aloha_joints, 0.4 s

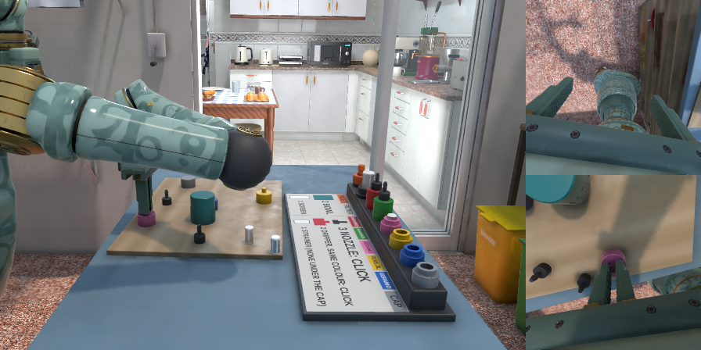R joints 68 62 -60 138 -144 126 102, 358 -247 49, 0 0 -100, -97 -25 0, 9. L joints 128 35 -95 108 153 -115 111, 440 130 231, 0 0 -100, 0 -100 0, 110. Torso joints 265. Base. Camera -382 -745 384, 91 30 -30, 32 -95 1
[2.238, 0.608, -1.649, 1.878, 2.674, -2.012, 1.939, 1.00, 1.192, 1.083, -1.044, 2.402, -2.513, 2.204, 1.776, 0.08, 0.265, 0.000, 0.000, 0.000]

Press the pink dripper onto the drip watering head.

[2.238, 0.608, -1.649, 1.879, 2.674, -2.012, 1.939, 1.00, 1.234, 1.092, -1.026, 2.408, -2.480, 2.240, 1.760, 0.00, 0.265, 0.000, 0.000, 0.000]
